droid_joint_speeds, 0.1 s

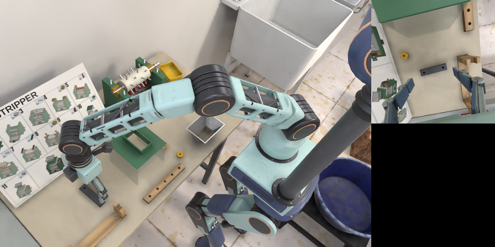R joints -60 54 -11 70 11 57 134, 398 500 834, -1 0 -100, -100 -6 1, 115. Torso joints 319. Base. Camera -7 683 1749, 31 -52 -80, -75 -64 13

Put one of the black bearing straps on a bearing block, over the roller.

[0.00, 0.01, 0.00, 0.00, 0.00, -0.01, 0.00, 0.17, 0.000, 0.000, 0.000, 0.00]
